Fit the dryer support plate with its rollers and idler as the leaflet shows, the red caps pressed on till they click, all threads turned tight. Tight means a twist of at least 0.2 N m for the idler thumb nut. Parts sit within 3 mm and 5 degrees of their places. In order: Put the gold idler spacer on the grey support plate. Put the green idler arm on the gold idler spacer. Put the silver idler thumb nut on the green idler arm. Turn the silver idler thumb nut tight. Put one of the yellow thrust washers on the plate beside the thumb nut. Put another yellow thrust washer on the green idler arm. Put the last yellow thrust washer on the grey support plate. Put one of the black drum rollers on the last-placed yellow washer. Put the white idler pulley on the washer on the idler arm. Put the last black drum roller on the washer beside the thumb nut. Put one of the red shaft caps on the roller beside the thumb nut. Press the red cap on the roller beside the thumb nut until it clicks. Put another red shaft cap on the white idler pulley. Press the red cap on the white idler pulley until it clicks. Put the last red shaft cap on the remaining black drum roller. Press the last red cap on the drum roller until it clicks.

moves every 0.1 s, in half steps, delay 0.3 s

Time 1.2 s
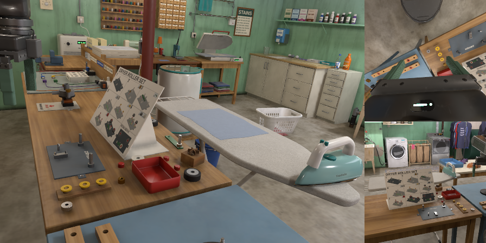C520 R416550401500600500486500599110e325492385

hold
B503500505
B510501518
B520502534
R504502502 B530504549
B536505559
B539505564
B538505565
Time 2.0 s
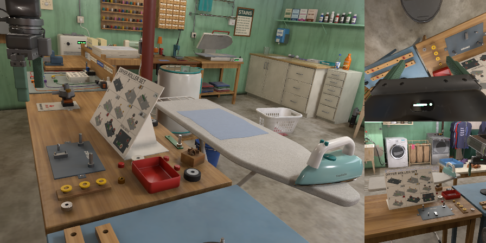C520 R421550413500600500477500597110e333492389

B535505560
B529504551
B522503537
B512501521
hold
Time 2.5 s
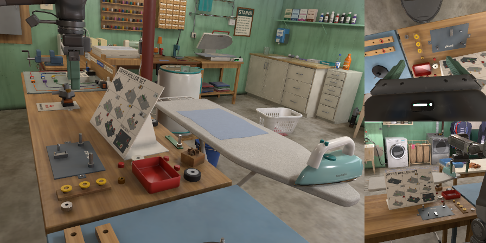C520 R431550445500600500455500589110e350492401

hold
hold
hold
hold
hold
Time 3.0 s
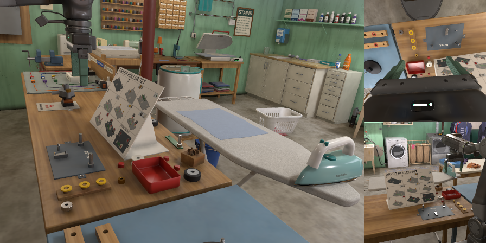C520 R431550450500600500452500588110e352492403

hold
B504500500
B515502501
B528504502
B533504503
B526503502
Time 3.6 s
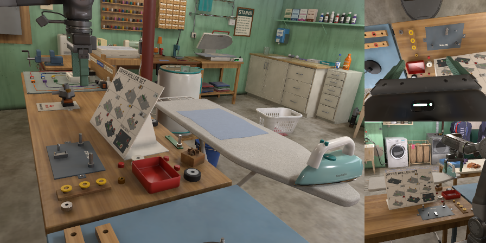C520 R432550450500600500452500588110e354492405

B512501501
hold
hold
hold
hold
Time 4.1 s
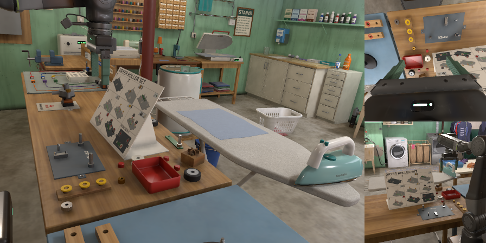C520 R443550459500600500451500587110e363492411

hold
hold
R501502499
R506518495
R513540491500500500460
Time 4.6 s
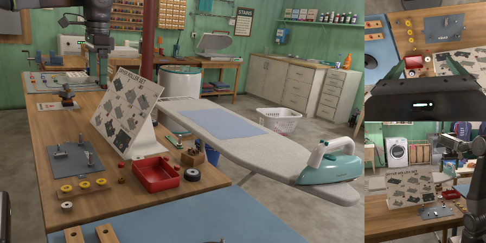C520 R442550458500600500451500587110e363492411

R524564484500500500460
R530582479500500500460
R531590478
R532594479500500500460
R532594479500500500460
